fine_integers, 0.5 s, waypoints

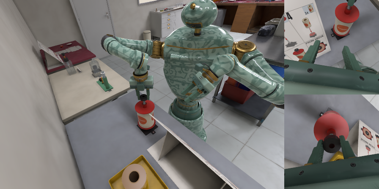R 449 -220 1008, -1 0 -100, -21 98 0, 38. L 423 -11 1033, 31 -64 -70, -94 -32 -12, 56. Base. Camera 938 -3 1457, -71 -32 -63, -34 94 -10
44936,-22046,100823,3323,-31188,-43,3844,42259,-1140,103267,20847,-15708,9681,5608,0,0,0

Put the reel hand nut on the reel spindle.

44799,-22132,99236,3293,-31185,-41,49,42258,-1151,103260,20803,-15658,9652,5608,0,-54,11
